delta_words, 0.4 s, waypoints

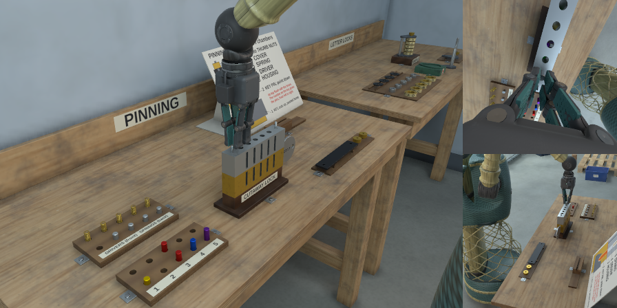R 11 380 812, 1 100 0, 77 0 -64, 11. Camera 564, 0 46 89, 100 1 0

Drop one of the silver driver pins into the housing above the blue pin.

R left 1 down 8 close 3
